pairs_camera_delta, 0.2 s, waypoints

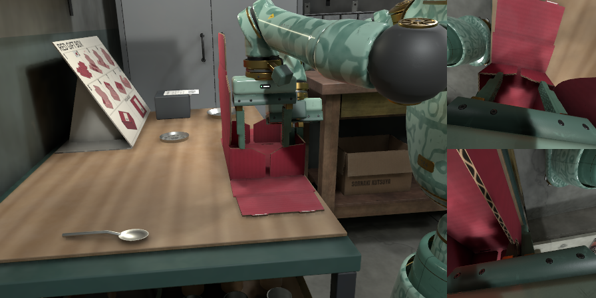R 152 17 799, 5 100 -2, 100 -5 6, 3. L 76 -15 718, 4 95 31, -100 5 -3, 71. Base. Camera 1163, -4 -95 -32

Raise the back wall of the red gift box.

R: position x=-1 y=+0 z=+0 rotation rx=+0.0 ry=-0.1 rz=+0.4 grip=+40 | L: position x=+1 y=+14 z=+5 rotation rx=+0.2 ry=+0.0 rz=-0.6 grip=+1 | base forward=+0 left=+0 turn_left=+0.0
